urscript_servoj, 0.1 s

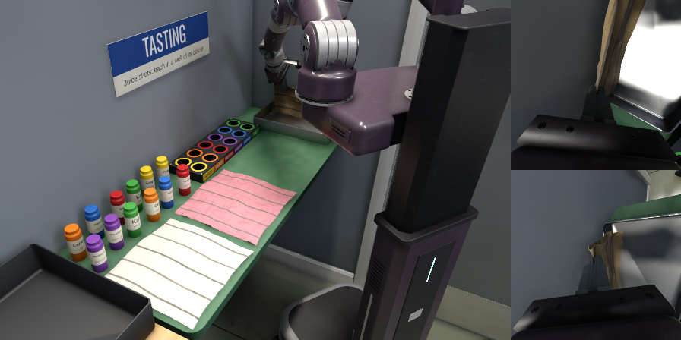R joints -22 43 35 89 -84 34 67, 476 -152 128, 33 -46 -82, -49 67 -57, 2. L joints -15 58 42 34 51 27 8, 624 -44 127, 34 -46 -82, -48 67 -57, 2. Torso joints 850. Base. Camera -653 732 706, 75 -39 -54, -45 -89 2
servoj([-0.3904, 0.7530, 0.6043, 1.5560, -1.4736, 0.5877, 1.1662]) # right
rq_move(249) # right
servoj([-0.2631, 1.0117, 0.7339, 0.5941, 0.8985, 0.4673, 0.1405]) # left
rq_move(248) # left
set_torso([0.850])
set_base([0.000, 0.000, 0.0000])

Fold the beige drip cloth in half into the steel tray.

servoj([-0.3909, 0.7539, 0.6036, 1.5563, -1.4714, 0.5894, 1.1648]) # right
rq_move(255) # right
servoj([-0.2627, 1.0112, 0.7345, 0.5940, 0.8986, 0.4663, 0.1396]) # left
rq_move(241) # left
set_base([0.000, 0.000, -0.0004])
